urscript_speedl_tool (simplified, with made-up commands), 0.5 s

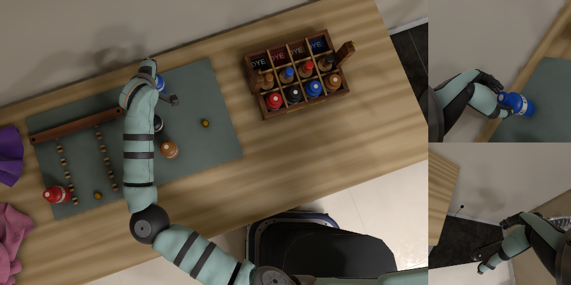R 762 925 93, 0 100 0, 31 0 95, 81, tips 13 -10 103, 18 89 104, 3 90 105. L -164 1057 309, 0 100 0, 8 0 -100, 40, tips 13 -13 104, 18 -65 105, 4 -65 105. Base. Camera 1978, 0 99 12, 100 0 0

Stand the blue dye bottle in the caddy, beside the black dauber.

right: speedl(in_tool([0.000, 0.000, 0.000, 0.00, 0.00, 0.00]), a=5)
right: rq_move(0)
right: set_thumb([0.000, 0.000, 0.000])
right: set_index([0.000, 0.000, 0.000])
right: set_middle([0.000, 0.000, 0.000])
left: speedl(in_tool([-0.001, 0.002, 0.023, 0.00, 0.00, 0.00]), a=5)
left: rq_move(171)
left: set_thumb([0.000, -0.015, -0.001])
left: set_index([0.000, 0.013, -0.001])
left: set_middle([0.000, 0.009, 0.000])
set_base([0.000, 0.000, 0.000])
